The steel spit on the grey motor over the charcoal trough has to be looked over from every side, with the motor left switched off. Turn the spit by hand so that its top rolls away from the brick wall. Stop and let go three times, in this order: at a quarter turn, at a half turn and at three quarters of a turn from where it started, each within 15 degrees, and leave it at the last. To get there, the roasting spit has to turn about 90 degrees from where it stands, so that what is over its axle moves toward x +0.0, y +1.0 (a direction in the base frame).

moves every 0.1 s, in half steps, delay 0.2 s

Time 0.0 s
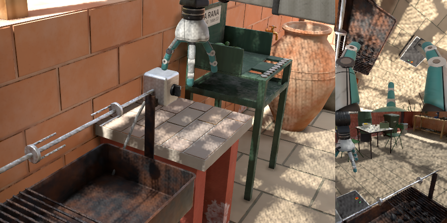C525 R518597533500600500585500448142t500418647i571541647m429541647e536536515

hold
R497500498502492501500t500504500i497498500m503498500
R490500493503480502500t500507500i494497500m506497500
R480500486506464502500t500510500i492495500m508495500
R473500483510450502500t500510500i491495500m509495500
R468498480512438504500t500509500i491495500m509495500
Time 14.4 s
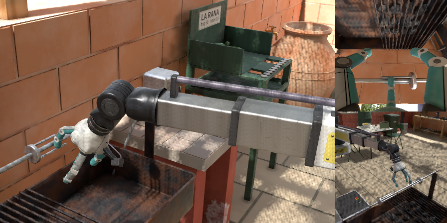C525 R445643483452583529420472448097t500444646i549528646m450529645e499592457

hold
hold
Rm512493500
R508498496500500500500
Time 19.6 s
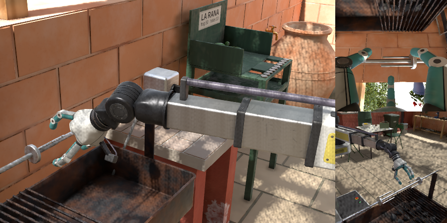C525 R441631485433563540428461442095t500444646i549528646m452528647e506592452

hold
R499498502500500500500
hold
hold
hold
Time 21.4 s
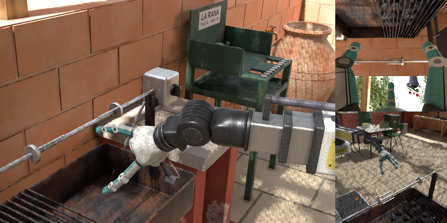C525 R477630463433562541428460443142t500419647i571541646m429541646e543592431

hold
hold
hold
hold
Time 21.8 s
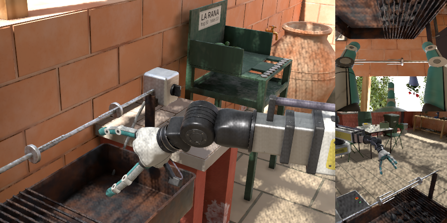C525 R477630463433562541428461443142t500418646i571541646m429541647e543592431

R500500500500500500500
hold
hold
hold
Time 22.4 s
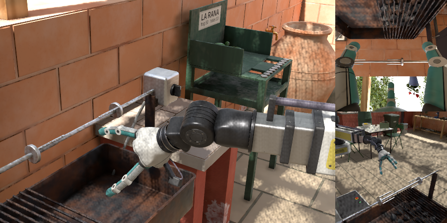C525 R477630463433562541428461443142t500418646i571541646m429541647e543592431

done
